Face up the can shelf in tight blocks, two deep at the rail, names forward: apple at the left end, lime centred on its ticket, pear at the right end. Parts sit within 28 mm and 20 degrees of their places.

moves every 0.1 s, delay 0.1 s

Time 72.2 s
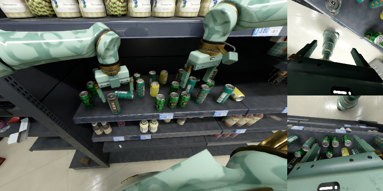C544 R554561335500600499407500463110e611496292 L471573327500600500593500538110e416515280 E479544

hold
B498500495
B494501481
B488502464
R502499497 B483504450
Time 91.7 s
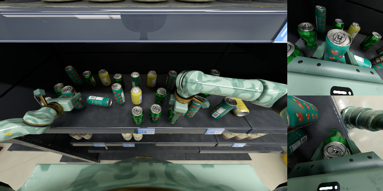C550 R539610314501600500476500403065e609554295 L397601342494535594600500507057e363545240 E500550

L485501531
R501499500 L491504520
L496504509
L498501502
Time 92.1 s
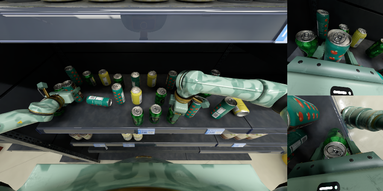C550 R540610314501600500476500403065e609554294 L393602352493534594600500507057e364550244 E500550

L500499499
hold
hold
hold
R500504499 L500504499
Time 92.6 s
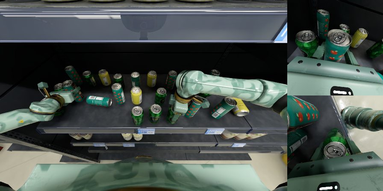C550 R540610314501600500476500403065e609554294 L392603352493534594600500507057e364550244 E500550

R500509499 L500509499
R500508499 L500508499
R500504499 L500505499
R500502499 L501502499
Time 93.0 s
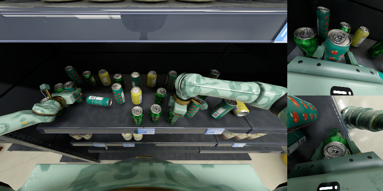C550 R539613314501600500476500403065e609556294 L392606352493534594600500507057e365553245 E500550

R501501499500500500513 L501501499500500500514
hold
hold
R500500500
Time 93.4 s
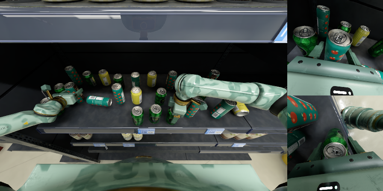C550 R540614314501600500476500403078e609556294 L393606352493534594600500507071e365553245 E500550

R499497500 L500498500
R498484500 L500485499
R496471500 L500470499
R488468500 L501460499
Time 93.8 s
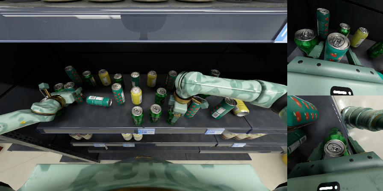C550 R539607314501600500476500403078e609552296 L392600352493534594600500507071e364549244 E500550

R478472500500500500513e480483518 L503457500
R464482503e469490523 L509468500498499500500
R454492504e459495525 L518481500495498500500
R457497504e459497521 L531492500489498499500
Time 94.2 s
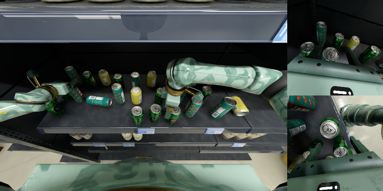C550 R522599315501600500476501403091e595547305 L399586352491540591600500510071e363545243 E500550

R468499503e468499514 L543500498483497498500
R484500501e485502506 L551505496478496498500
L554506495475495497508e524525555
L554505494473495497500e531517561
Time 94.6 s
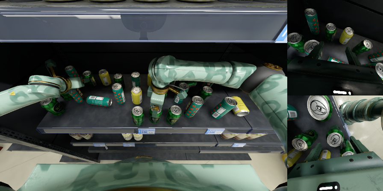C550 R515599316501600500476501403091e587546309 L421587351489568573599499516079e370555261 E500550

L552505494472495496504
L551505494473494495500
L552504493474494495500
L553502493476496495500
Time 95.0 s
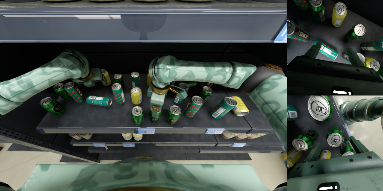C550 R515599315501600501476501403091e587546308 L441589349490589544597500523084e387556287 E500550

L552501494479496496500
L542501495485497497500
L529500496491498497500
L514500497
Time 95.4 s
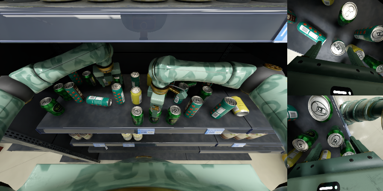C550 R515599315501600500476501403091e587546308 L459589347493598521596501528084e401551300 E500550

hold
hold
L500500499
hold
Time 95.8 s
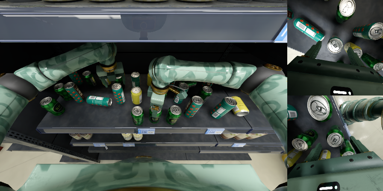C550 R515599315501600501476501403091e587546309 L460589347494598520596500528084e403551300 E500550

hold
R500515499 L501516500
R499531499 L501532499
R499531500 L500532499e502525494
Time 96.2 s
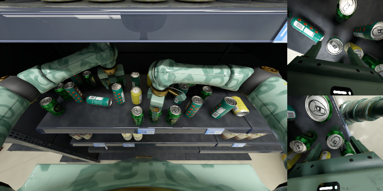C550 R515605315501600500476500403091e587551308 L461597347494598520596500528084e403555299 E500550

R500524500500500500500 L500524500
R500515499 L500516500
R500508499500500500460 L500509499500500500460
R500504499500500500460 L500503499500500500460
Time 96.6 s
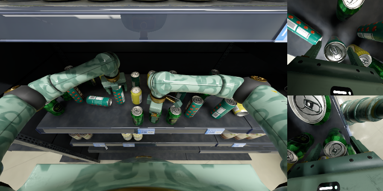C550 R515613315501600500476500403080e586557306 L461604347494598520596500528082e403561298 E500550

R500501500500500500460 L500501499500500500460
R500500500500500500490 L500500499500500500460
R500498499500500500490 L500498499500500500490
R502492499500499500490 L499491495500500500490
R505485498500498500500 L496483489500498500490
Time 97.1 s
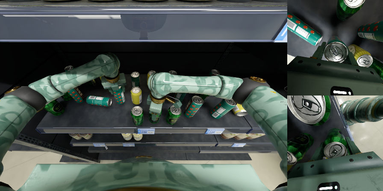C550 R516612315501600500477500403065e587556306 L460603346494598520596500528057e403560297 E500550

R509486496500496500500 L490484476500495500500
R512490495500494500500 L485490464500492500500
R510496495500495500500 L480495460500489500500
R507502496500497500500 L476497462500487500500e474492482
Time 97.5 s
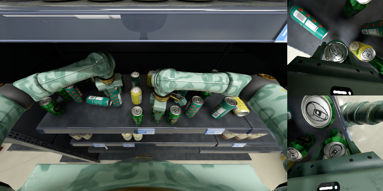C550 R519608314501600500483500401065e591554305 L456599335493598520593500536057e393555293 E500550

R503503498 L472499469499487500500
L466499477499486500500
L456499482500482500500
L447499484500478501500
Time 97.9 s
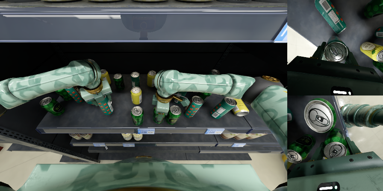C550 R521610313501600499485499401065e592555304 L442599323489598518583499555057e381552281 E500550

L443498486500476501500
L441498487500475500500
L441499488500474500500
L442498488500474501500
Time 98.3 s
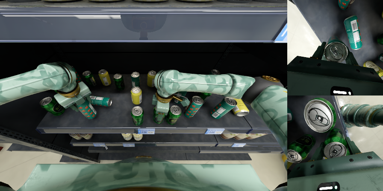C550 R521610314501600499485500401065e592555305 L417599317484598512558499582057e368546263 E500550

L443498488500475501500
L442498488500476500500
L442498488500478500500
L443498488500479501500
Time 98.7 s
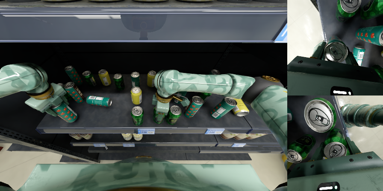C550 R521610314501600499485500401065e592555305 L391599311481598505523500597057e363539245 E500550

L447499490500482501500
L453498494500486501500
L459498501500489501500
L464499506500491500500
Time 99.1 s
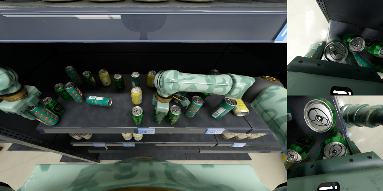C550 R521610314501600499485500401065e592555305 L366599308479598499496500600057e362536238 E500550

L473502507500494500500
L484504505500497501500
L494503503
hold
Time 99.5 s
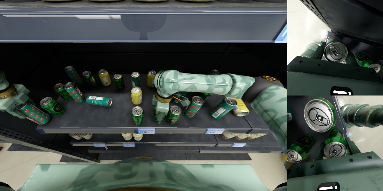C550 R521610314501600499485500401065e592555305 L358601310479598498490500599057e363537240 E500550

L501498499
hold
hold
hold
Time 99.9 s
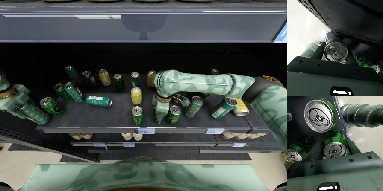C550 R521610314501600499485500401065e592555305 L358601310479598498490500599057e362537240 E500550

L501498499
hold
hold
L501498499
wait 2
R502504499 L501504500
R503509499 L501509500
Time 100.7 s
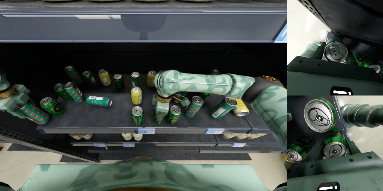C550 R521611314501600499485500401065e593555304 L358602310479598498490500599057e362537240 E500550

R503508499e502511496 L501508500
R502504499e501508497 L501504500
R501502499e500502499 L501501499
R501501500501500500514 L501501499501500500514
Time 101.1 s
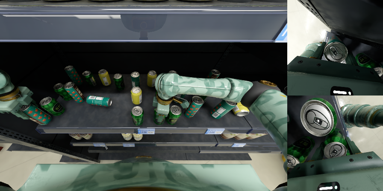C550 R522613313501600499485500401065e593558303 L358605310479598498490500599057e362538240 E500550

hold
hold
hold
hold
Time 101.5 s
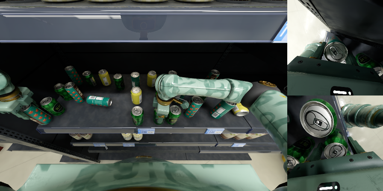C550 R522614314501600500485500401079e593559303 L358605310479598498490500599059e362538240 E500550

hold
R500497499 L500497499
R499486499 L500484499
R497475499 L501470501500501500500
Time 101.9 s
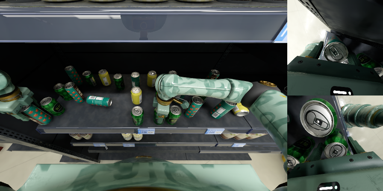C550 R522613313501600500485500401079e593556304 L358604310479598498490499599071e362537240 E500550

R492471499 L502465502500504499500
R484472499499501500503 L504467505500509499500
R473480499500502500500 L505479508499517498500
R463488498500503500510 L507491510499524497500
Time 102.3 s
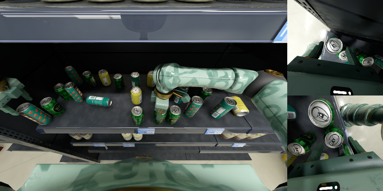C550 R516601314501600500484500401082e586547309 L359590312480598501500499600071e362536240 E500550

R456495498500504500500e457497512 L507497511499529496500
R453498498500505500500 L508499511499533495507
R461500498500504500500 L509500510498535495500
R473500498 L509500509497536496512
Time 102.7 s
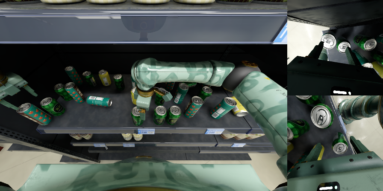C550 R497599312502600500478500403092e567546313 L363589317489599506545500589071e363537242 E500550

R487500499500501501500 L509499509497536496500
R497500499 L510499510496536497500
L510499510496534498500
L508501509496531498500
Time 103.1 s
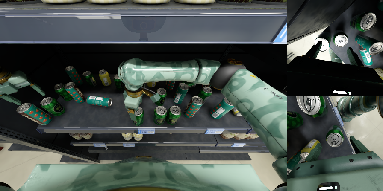C550 R492599312501600500476500403092e564545313 L367589322498600504588500547083e363539248 E500550

L506506508497524499500
L505513506498517499500
L504519504499510500500
L502521502500504500500
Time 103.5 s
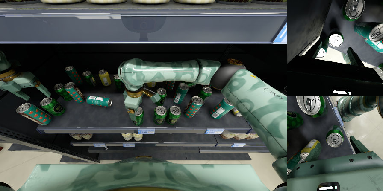C550 R492599312501600500476500403092e564546313 L369593325500600500598500521083e365542253 E500550

L501514500500501500500
hold
hold
hold
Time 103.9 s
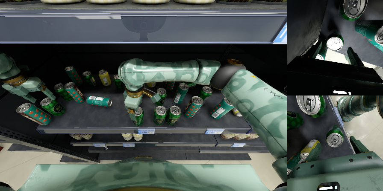C550 R492599312501600500476500403092e564546313 L369598325500600500598500519083e365543253 E500550

R500515500
R500530500
R501531500e501528495
R500524500e501521496
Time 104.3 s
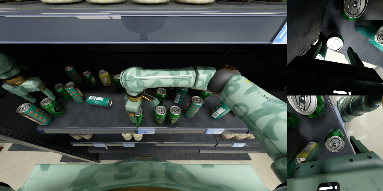C550 R492609312501600500476500403092e564553312 L369598325500600500598500519083e365543253 E500550

R500515500e501513497
R500508499501500500460e501507498
R501504499500500500460
R500501500500500500460
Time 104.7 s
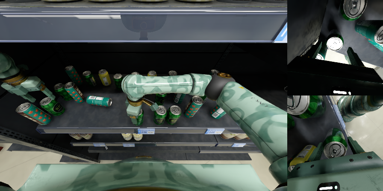C550 R492613312501600500476500403065e564557311 L369598325500600500598500519083e365543253 E500550

R500500500500500500490
R501498500500500500490
R502490500500498500490
R503482500500495500500
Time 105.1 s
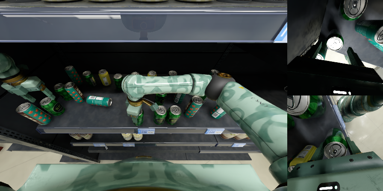C550 R493611312501600500479500402066e564556311 L369598325500600500598500519083e365543252 E500550

R506485500500489500500
R508491500500482500500 L501500499
R510496500500474500500
R512498501500468500500
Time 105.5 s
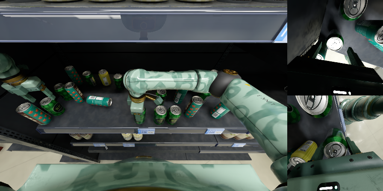C550 R496608312501600500505500400066e568554311 L369598325500600500598500519083e365543253 E500550

R512499501500466500500e511513495
R511499501500467500500
R510499500500470500500
R510499500500475500500
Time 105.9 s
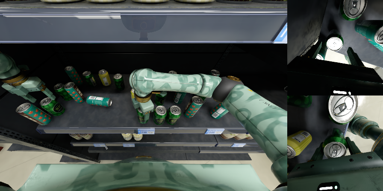C550 R500608313501600500552499415066e572559309 L369598325500600500598500519083e365543253 E500550

R508502501500483500500
R505504500500491500500
R503503500
hold
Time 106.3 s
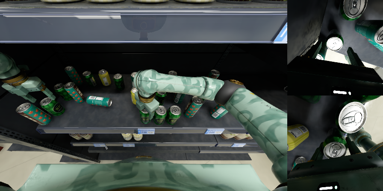C550 R503610313501600500566499425066e574562308 L369598325500600500598500519083e365543253 E500550

hold
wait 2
R501504499 L500514500500505500506
R502509499 L499528499500509500500
R502508499 L499529499500506500500
